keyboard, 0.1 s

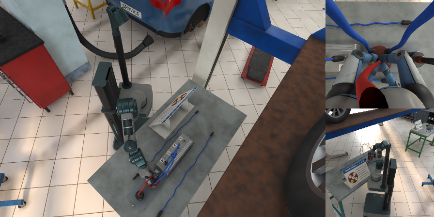R -16 1249 221, 34 90 -27, -94 31 -14, 10, tips 0 -19 155, 18 0 155, 0 10 154, -11 0 154. Base. Camera 1363, 4 86 52, 100 -4 0

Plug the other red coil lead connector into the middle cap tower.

> f3 s1 x10 thumb 0 2 -3 index -3 1 -5 middle -1 -3 -4 ring 3 0 -4
